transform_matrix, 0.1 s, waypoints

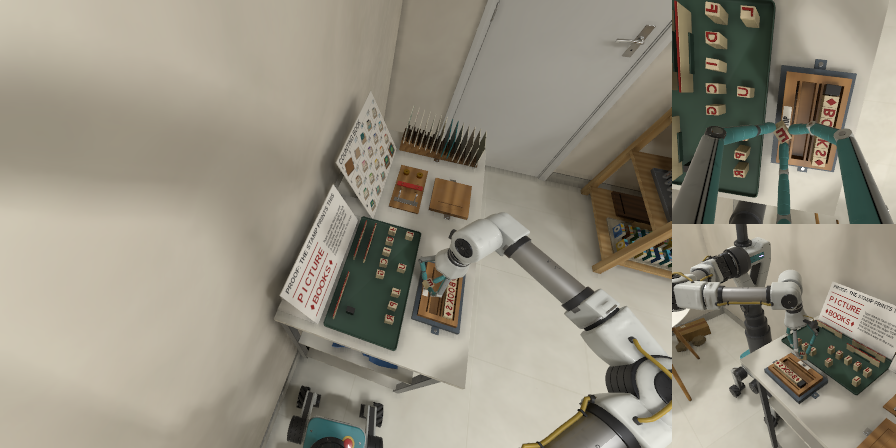R 571 -211 91, 5 7 -100, -51 -86 -8, 24, tips 0 -21 199, 12 7 198, -18 10 199. Camera 186 6 937, 53 11 -84, 20 -98 -1
matrix: 0.861 -0.506 0.050 0.571 -0.508 -0.859 0.065 -0.211 0.010 -0.082 -0.997 0.091; gripper: 0.024; thumb: 0.000 -0.021 0.199; index: 0.012 0.007 0.198; middle: -0.018 0.010 0.199

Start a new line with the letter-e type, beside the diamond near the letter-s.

matrix: 0.998 0.005 0.069 0.536 -0.001 -0.997 0.079 -0.227 0.069 -0.079 -0.994 0.091; gripper: 0.009; thumb: 0.000 -0.019 0.198; index: 0.013 0.008 0.198; middle: -0.014 0.007 0.198
